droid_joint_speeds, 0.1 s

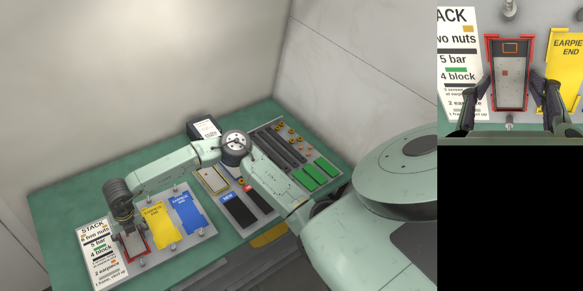R joints -5 103 -98 85 -76 83 91, 618 422 29, 0 0 -100, -4 -100 0, 77. Torso joints 589. Base. Camera 62 479 1021, 56 -39 -73, -53 -84 4

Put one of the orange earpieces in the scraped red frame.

[0.00, 0.00, 0.00, 0.00, 0.00, 0.00, 0.00, 0.31, 0.000, 0.000, 0.000, 0.00]
